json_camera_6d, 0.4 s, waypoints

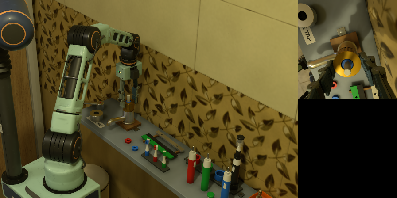R -88 7 2092, -3 86 51, 78 -29 55, 52. Base. Camera 1181, 3 -86 -50
{"arm": {"position": [-0.088, 0.007, 2.092], "rotation": [-0.625, -0.414, 0.662, 0.780, -0.295, 0.552], "gripper": 0.052}, "base": [0.000, 0.000, 0.000]}

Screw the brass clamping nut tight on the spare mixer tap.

{"arm": {"position": [-0.088, 0.008, 2.092], "rotation": [-0.587, -0.422, 0.691, 0.809, -0.269, 0.522], "gripper": 0.066}, "base": [0.000, 0.000, 0.000]}
